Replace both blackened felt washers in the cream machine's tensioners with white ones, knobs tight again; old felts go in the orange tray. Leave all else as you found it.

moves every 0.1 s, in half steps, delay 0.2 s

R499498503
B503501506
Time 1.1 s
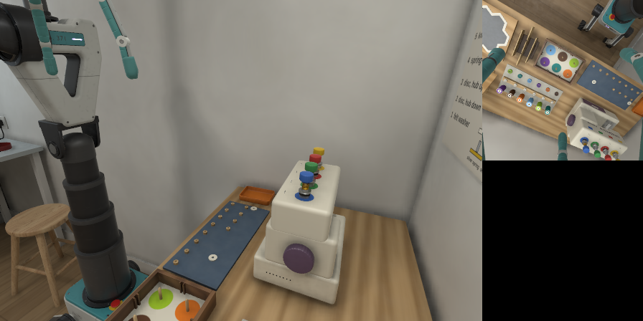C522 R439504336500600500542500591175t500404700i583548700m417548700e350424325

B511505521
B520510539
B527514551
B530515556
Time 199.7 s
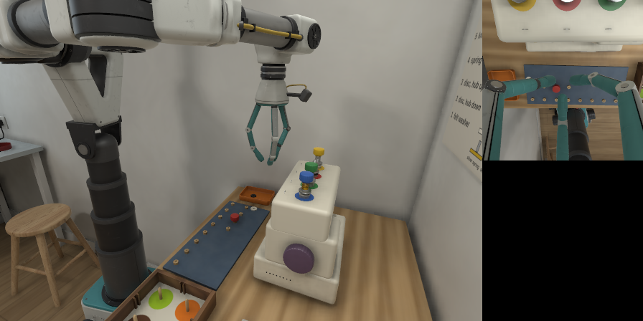C522 R518559409500600500419500441024t500482700i516509699m484509699e459485342

R602456452
R601484455
R576512468
R546534481
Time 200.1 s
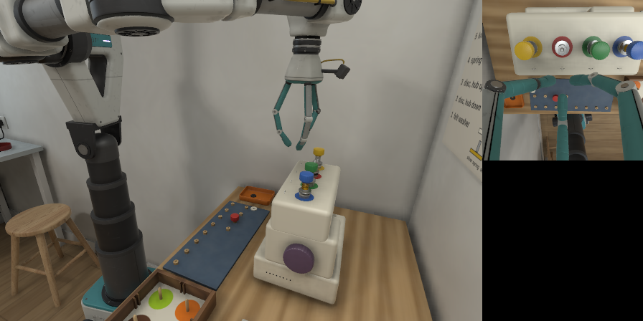C522 R533548401499600501419500441024t500482700i516509699m484509699e462479348

R519548493
R506552498
R500546500
R499534503
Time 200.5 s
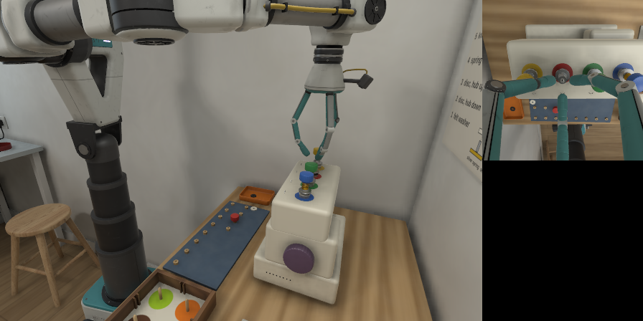C522 R544554396499600500419499441024t500482700i516509699m484509699e465482354

R497518503
R497506503
hold
Rt500503500i498499500m502499500
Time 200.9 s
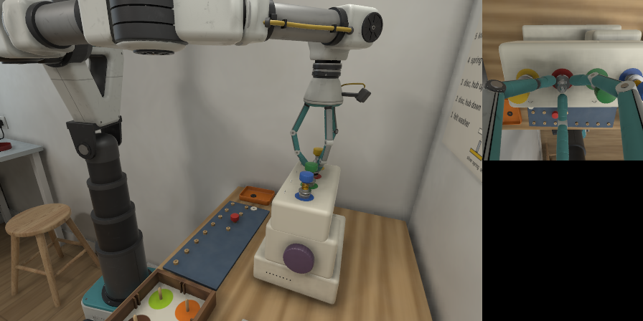C522 R544560396499600500419500441024t500482700i516509699m484509699e466485353

Rt500505500i496498500m504498500
Rt500505500i496498500m504498500
Rt500505500i496498500m504498500
Rt500505500i496497500m504498500
Rt500501500i496497500m504498500
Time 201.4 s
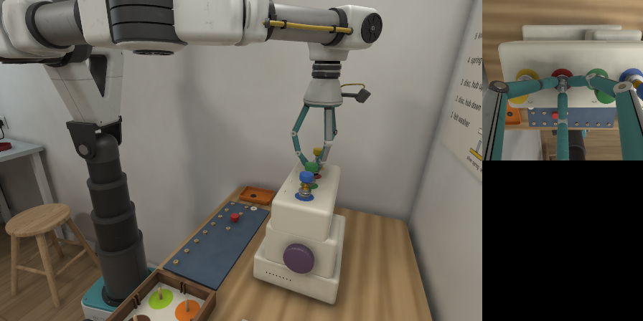C522 R544560396500600500419500441016t500487700i513507699m487507699e465485353

Rt500503499i498499499m502499499
Rt500507497i493496497m507496497
Rt500510496i490494495m510494495
Rt500509497
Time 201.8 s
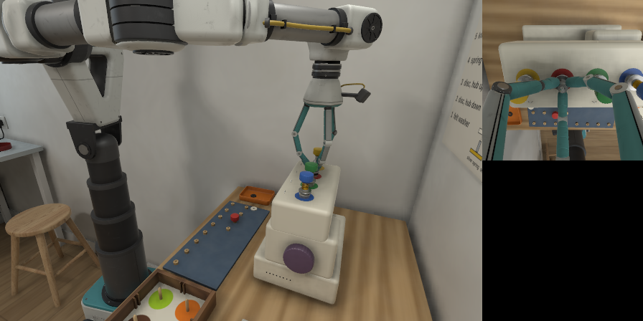C522 R544560396500600500419500441011t500488700i510506700m490506700e465485353

hold
Rm509495497
hold
hold
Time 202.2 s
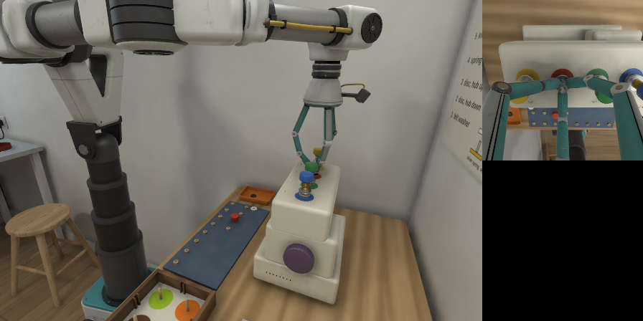C522 R544560396500600500419500441009t500490699i510506699m490505699e465485353

R499486503
R499472503
R497456503
R495448504
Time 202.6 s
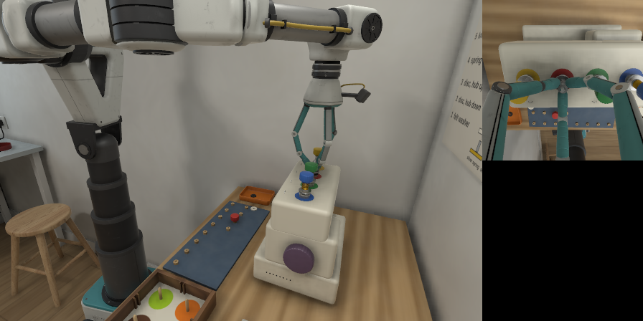C522 R544560396500600500419500441009t500490699i509506699m490506699e465485353

R489446506
R476450511
R445464524
R414484538
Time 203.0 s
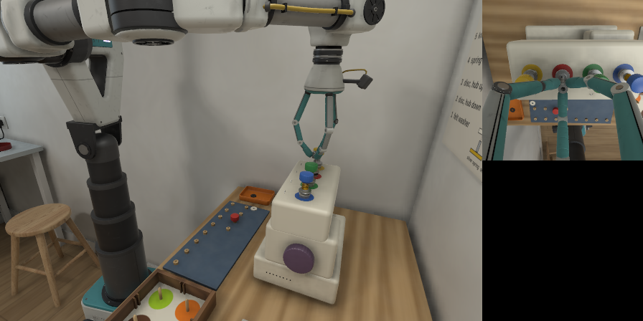C522 R543552396500600500419500441009t500490699i510506699m490506699e465481353

R393514546
R388540548
R394570543e473528456
R405590537
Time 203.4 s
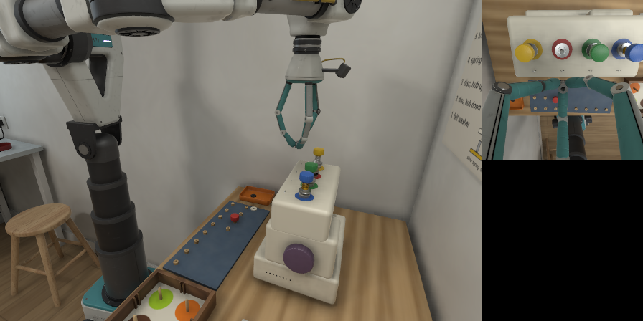C522 R531548401500600500419500441009t500490699i510506699m490506699e461479346

R414602532
R419606528
R420608527
R420610527
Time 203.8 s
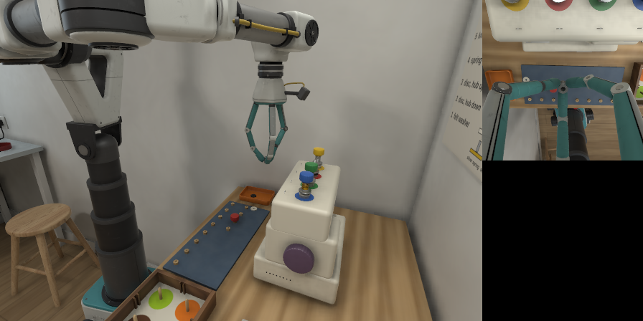C522 R514563408500600500419500441009t500490699i510506699m490506699e457485340

R420610527
R422610526
R432608523
R446600520
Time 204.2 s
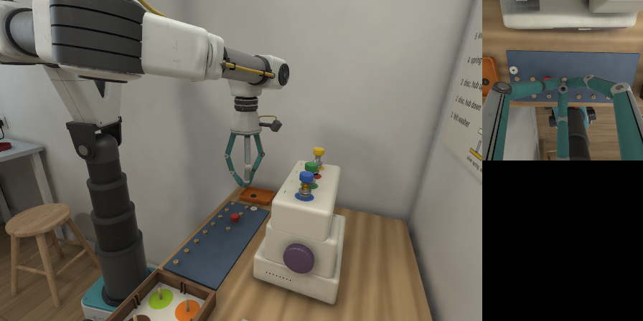C522 R500583412500600500419500441009t500490699i510506699m490506699e455495337

R464578513
R481554507e497524503
R493528505
hold
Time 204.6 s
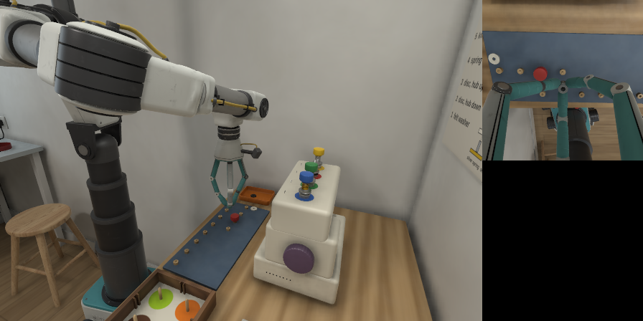C522 R490601415500600500419500441009t500490699i510506699m490506699e454505338

R499500503
hold
hold
R499514503
R501532502
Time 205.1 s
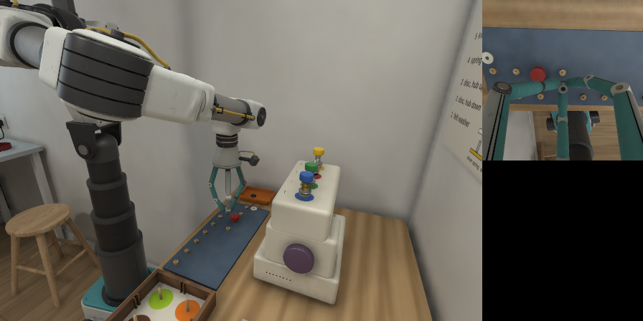C522 R489605416500600500419500441009t500490699i510506699m490506699e454506339

R499554503
R499562503
R499558503499498498500
R499542503t500505498i493495497m507496497
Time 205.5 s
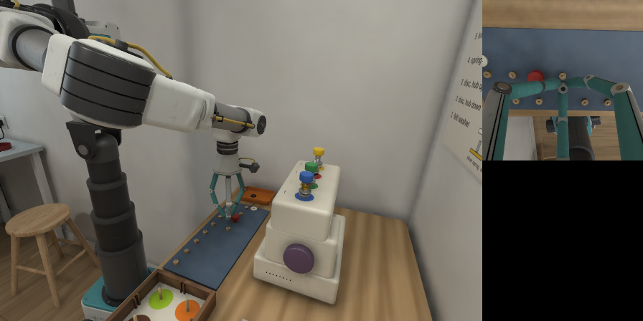C522 R489611416499600500419499441009t500490699i510506699m490506699e454508339

R499524503t500502499i498498499m502499499
Rt500499500i501500500m499500500
Rt500499500i501501500m499501500
R498498501t500498500i501501500m498501500
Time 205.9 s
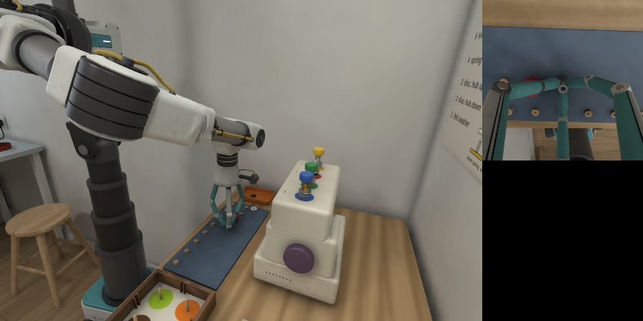C522 R489619416500600500420500440010t500489699i510506699m490506699e454513341

Rt500498500i502501500m498501500
Rt500495500i504502500m496502500
Rt500495500
hold
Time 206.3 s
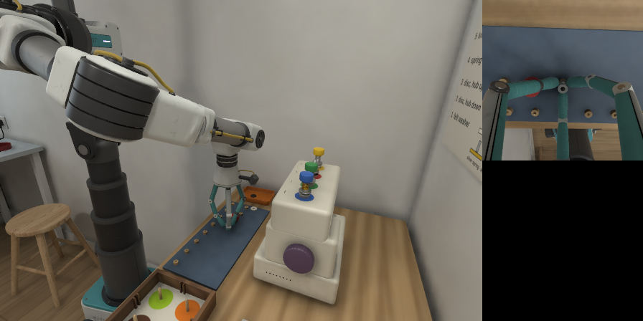C522 R489619416500600500420500440014t500487699i512507699m488507699e454513341

hold
Ri501500500m499500500
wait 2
R499470503
R501442502
R506416500
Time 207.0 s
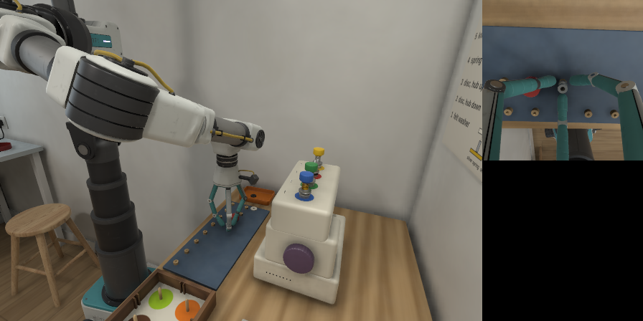C522 R489619416500600500420500440023t500482699i516509699m484509699e454513341

R514406497t500499500
R533396492
R550388486e505440490
R563384481e506438493
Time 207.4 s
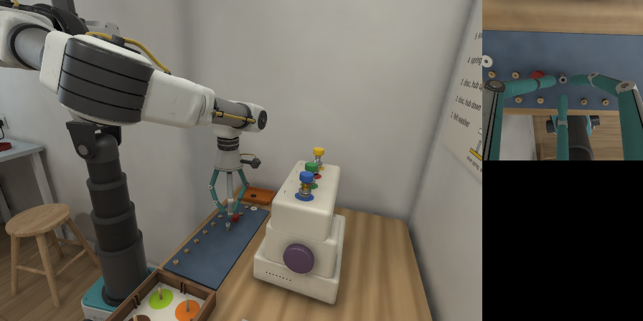C522 R490607415500600500420500440023t500482699i516509699m484509699e454507339

R568384482e505442496
R568384482e508444504
R568384482
R567384480
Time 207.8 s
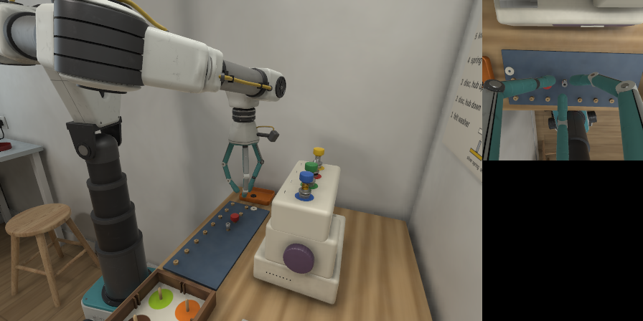C522 R502584412500600500420500440024t500481699i516509699m484509699e455497338

R567384480
R569386479
R575392477
R588406472
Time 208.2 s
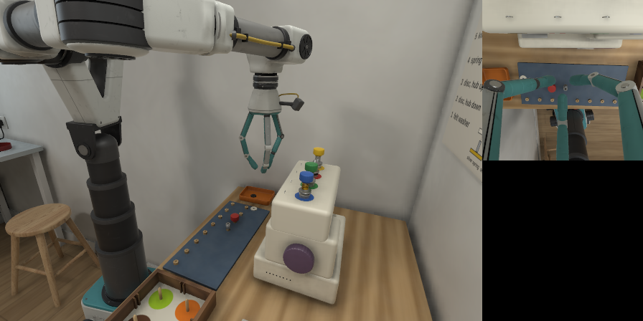C522 R514564408500600500420500441024t500481699i516509699m484509699e457487339

R598426464
R604456460
R602482458
R576512470
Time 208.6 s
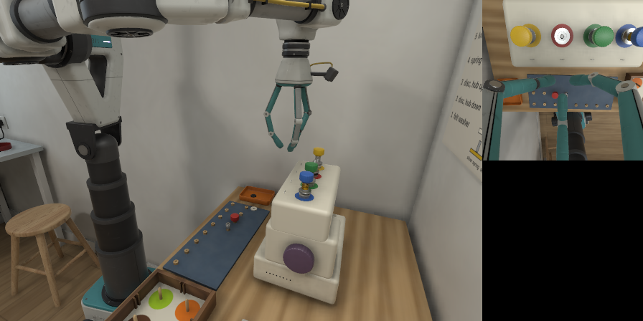C522 R528550403500600500420500440024t500481699i516509699m484509699e460480345

R546534481
R518552491
R506560498
R500556500
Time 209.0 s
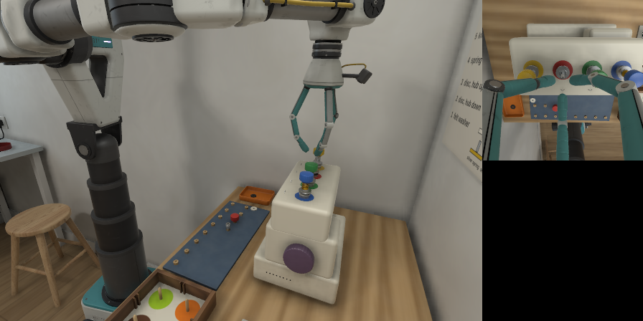C522 R543550397499600500420500440024t500481699i516509699m484509699e465481353

R499544503
R497524503
R497510503
hold
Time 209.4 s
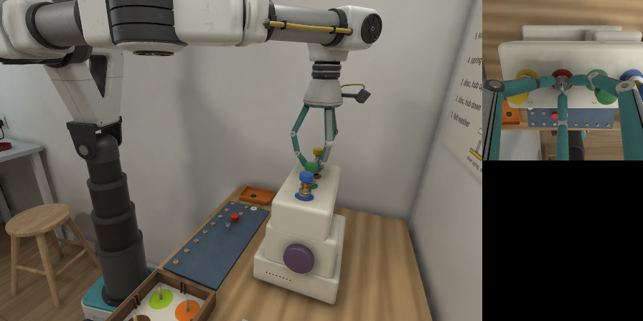C522 R544561396500600500420500440024t500481699i516509699m484509699e465486353

Rt500502500i498499500m502499500
Rt500508500i496498500m507496500
Rt500509500m504498500
Rt500499500i496498500m499501500
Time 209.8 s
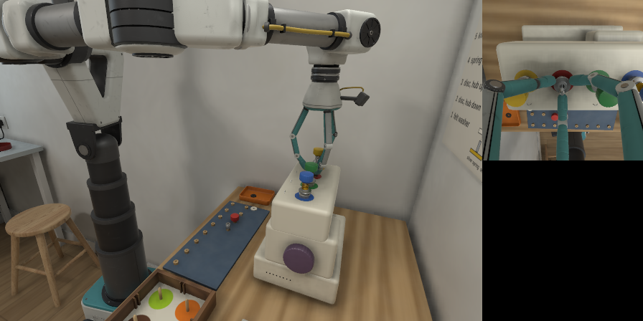C522 R544562396500600500420500440022t500482699i515509699m485508699e465486353

Rt500503498i494496498m506496497
Rt500507497i489494496m512493496
Rt500510497i489494496m513493496
Rt500510498i489493496m513493496
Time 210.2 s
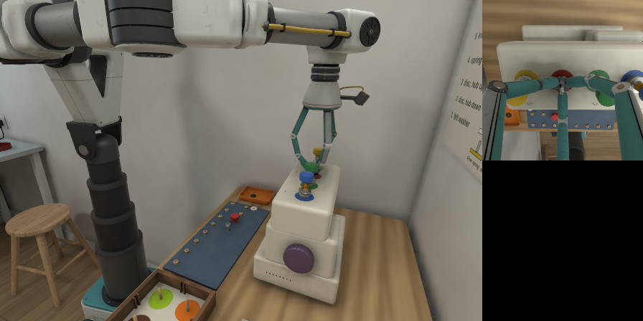C522 R544561396500600500420500440015t500486699i511507699m487507699e465486353

Rt500511497i487492495m514492495
R499500503t500512496i486491494m516491494
Rt500513495i484491493m517490493
Rt500514495i483490493m518489493
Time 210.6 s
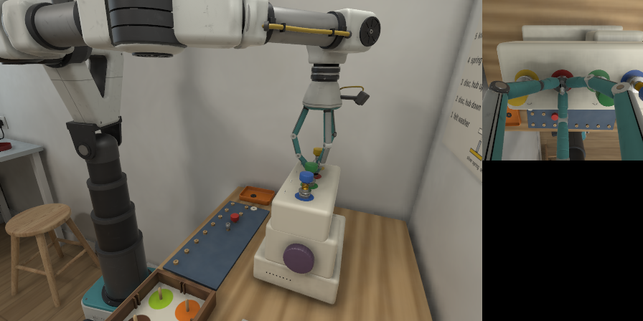C522 R544561396500600500420500440012t500488699i510506699m489507699e465486353

R499498503t500515495i482489492m519488492
R497484503
R497468503
R499448503t500510497i488492495m514492495
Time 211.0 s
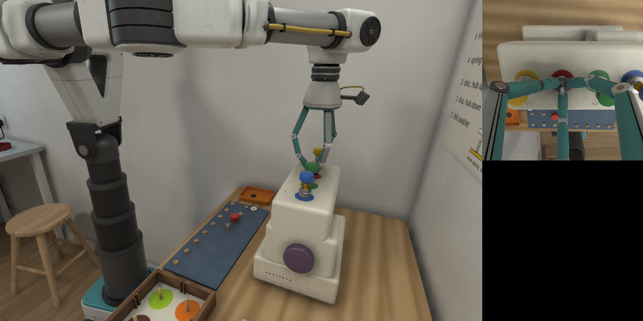C522 R544561396500600500420500440012t500488699i510507699m488507699e465486353

R497438503
R491438505
R481446511
R454462521
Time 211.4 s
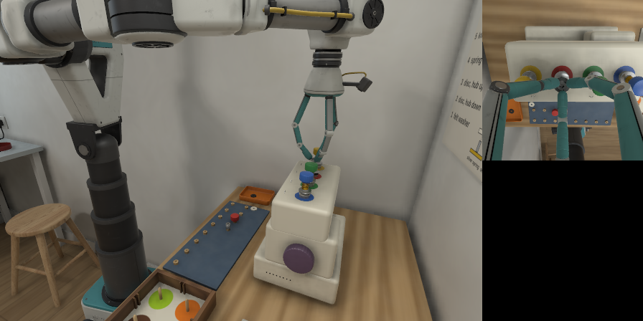C522 R544553396500600500420500440012t500488699i510508699m488506699e465483353

R428482535
R406506547e476500458
R399526556e477506461
R408550563
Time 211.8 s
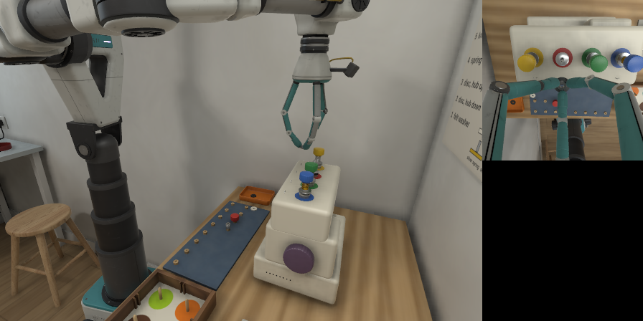C522 R535548400501600500420500440012t500488699i510507699m488506699e463479349

R422570565
R437586566
R443594566
R448596566
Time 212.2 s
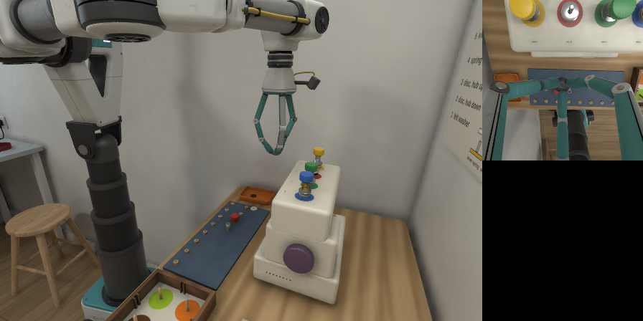C522 R520557410501600499420500440012t500488699i510508699m488506699e460481344

R449596565
R449596564
R449598564
R449596564
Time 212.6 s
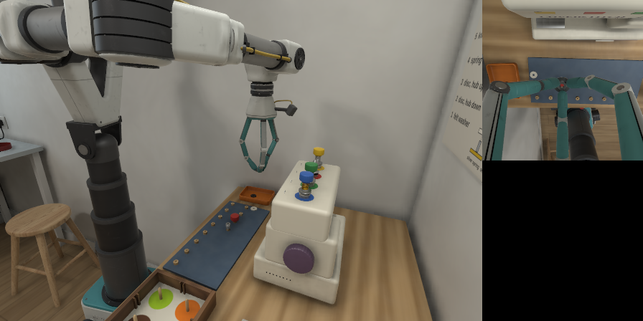C522 R511574422500600500420500440012t500488699i510508699m488506699e462490347

R451596563
R457594552
R466588542
R479568525
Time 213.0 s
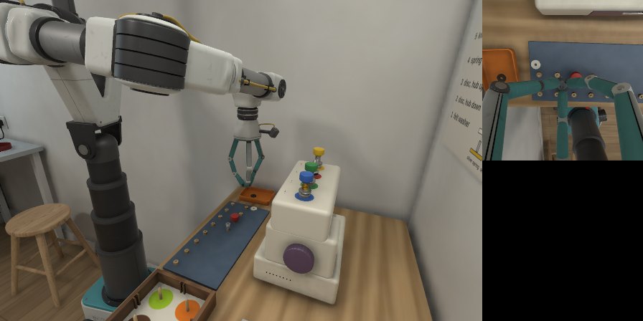C522 R502592433500600500420500440012t500488699i510508699m488506699e465499353

R490546512
hold
R499508503
hold
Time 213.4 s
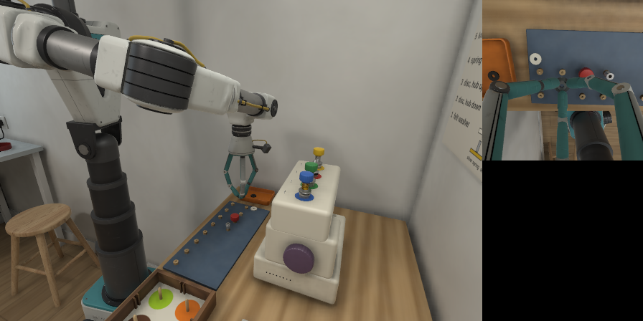C522 R499604436500600500420500441012t500488699i510508699m488506699e466507358

hold
hold
R498514501e500504500
R498534501e499514503
R498554501e499524509
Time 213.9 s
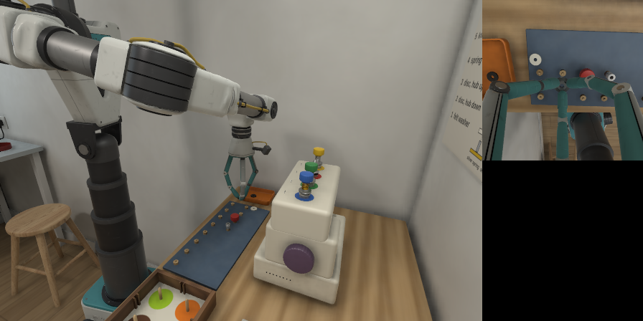C522 R499605437500600500420500440012t500488699i510508699m488506699e466508358

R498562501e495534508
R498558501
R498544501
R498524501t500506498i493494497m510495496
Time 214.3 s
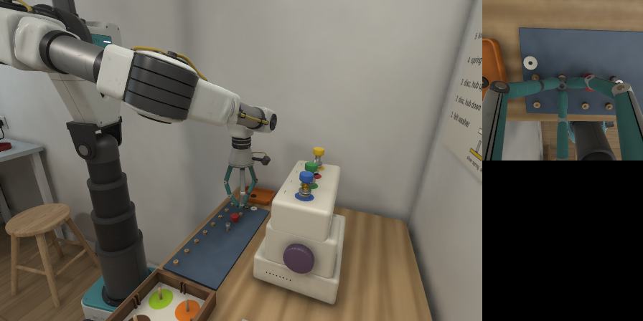C522 R499613436500600500420500440012t500488699i510508699m488506699e466511359

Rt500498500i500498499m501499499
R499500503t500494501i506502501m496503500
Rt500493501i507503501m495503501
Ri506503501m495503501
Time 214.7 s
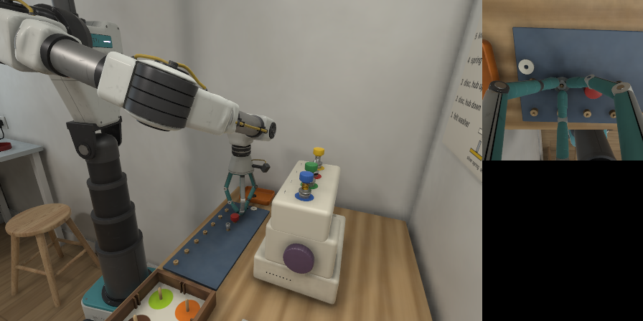C522 R499619436500600500420500440013t500487699i511506699m489506699e465515360

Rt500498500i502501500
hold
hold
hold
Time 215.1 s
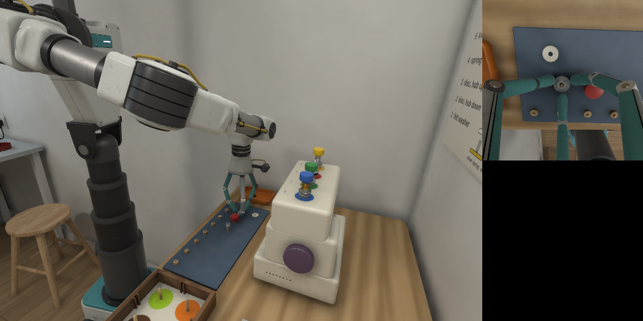C522 R499619436500600500420500440025t500481700i517510700m484509700e465515360

R499472503
R500444500
R505416496
R509404488
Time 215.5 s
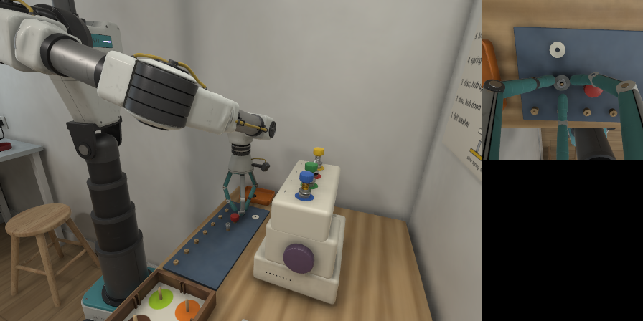C522 R499618436500600500420500440025t500481700i517510700m484509700e465514360

R522396473
R535390455
R546386445
R549384442
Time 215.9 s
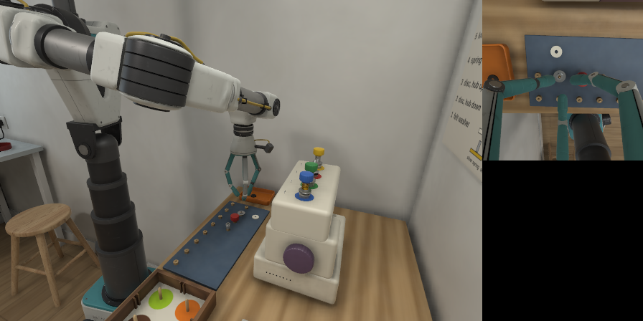C522 R501600433501600500420500441025t500481700i517510700m484509700e465506356

R549384442
R548384440
R546386440
R549386442
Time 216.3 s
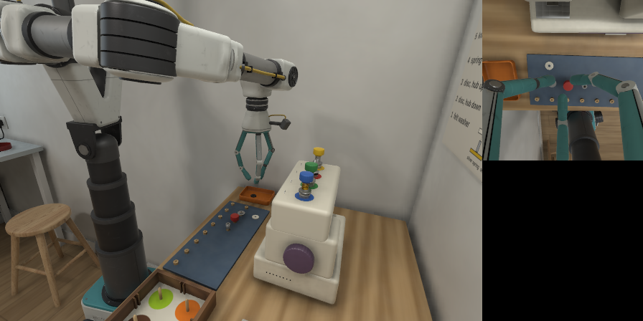C522 R510580422500600500420500440025t500481700i517510700m484509700e463495349

R551386441
R557390441
R569406438
R584424439
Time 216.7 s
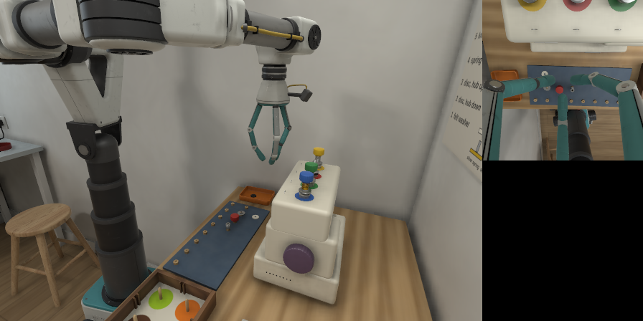C522 R519560411500600500420500440025t500481700i517510700m484509700e461485345

R599454445
R601482450
R579512467
R548534480
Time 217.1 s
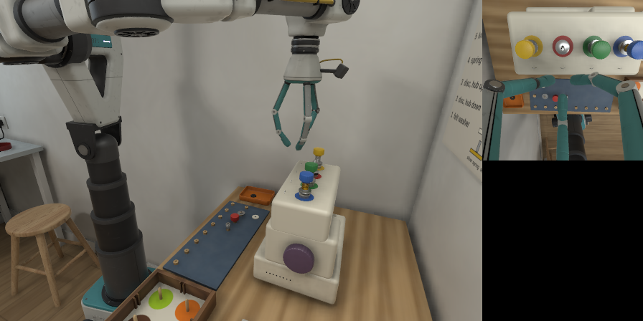C522 R535548400500600500420500440025t500481700i517510700m484509700e462479347

R521552492
R506560498
R498558501
R499546503
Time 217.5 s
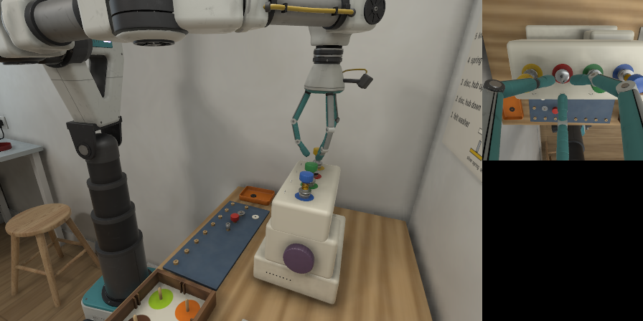C522 R544553396500600500420500440025t500481700i517510700m484509700e465482353

R497528503
hold
hold
Rt500503500i497499500m503498500
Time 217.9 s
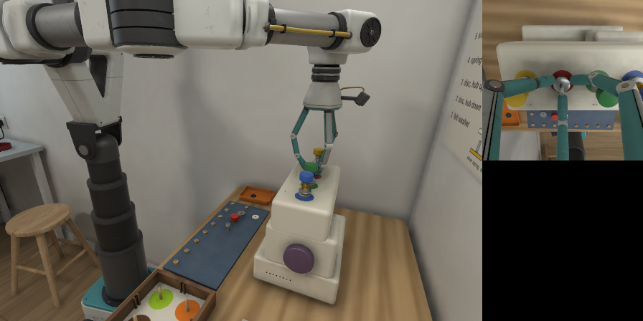C522 R544562396500600500420500440025t500481700i517510700m484509700e465486353

Rt500508500i495497500m505497500
Rt500505500m505497500
Rt500500499i500499500m501499500
Rt500505498i493496497m508495497
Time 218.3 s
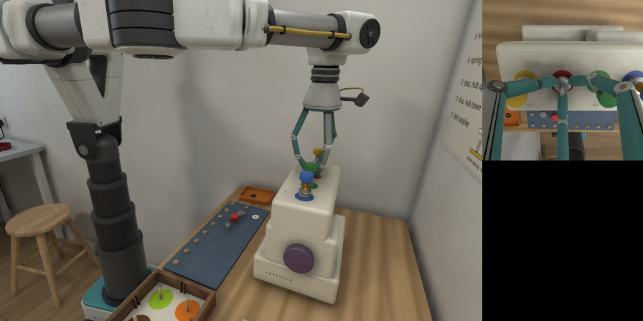C522 R544562396500600500420500440019t500485700i514508700m486508700e465487353

Rt500507498i491495497m510494496
Ri492495497
Rt500506498i492495497m509495497
Rt500507498i490494496m510494496
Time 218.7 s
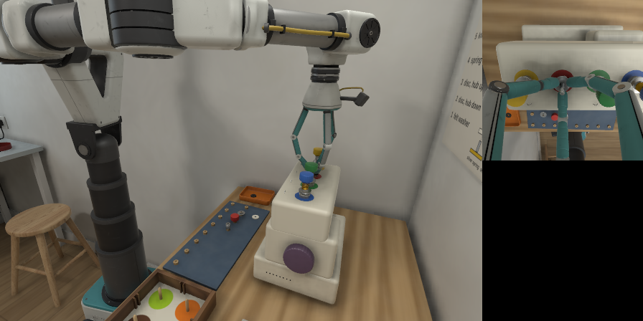C522 R544562396500600500420500440012t500487699i511507699m489506699e465487353

Rt500508497i489493495m511493495
Rt500509497i488492495m513493495
Rt500510496i486492494m514492494
Rt500511496i485491494m516491493
R499494503t500512496i483490493m517490493
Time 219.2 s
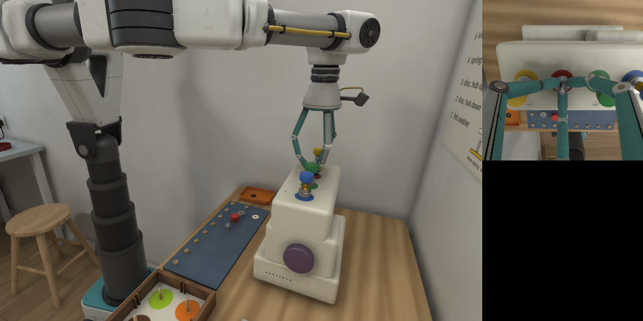C522 R544562396500600500420500440012t500488699i511507699m489506699e465487353

R499480503
R499462503
R499444503
R497436503
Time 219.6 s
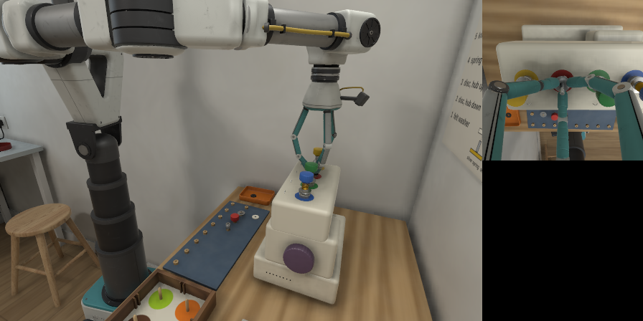C522 R544562396500600500420500440012t500488698i511507699m489506699e465486353

R489438506e495464498
R475448513
R445464524
R417486541
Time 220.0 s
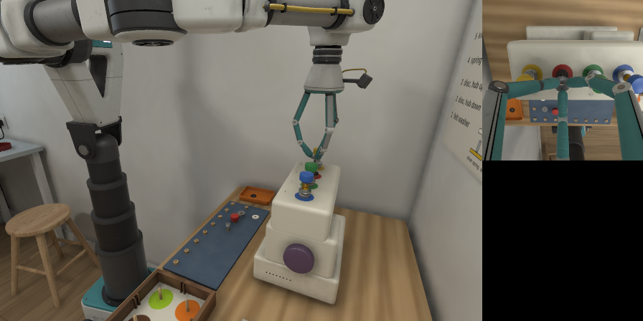C522 R544552396500600500420500440012t500488698i511507699m489506699e465481353

R401512555
R403534567
R419558576
R436576581
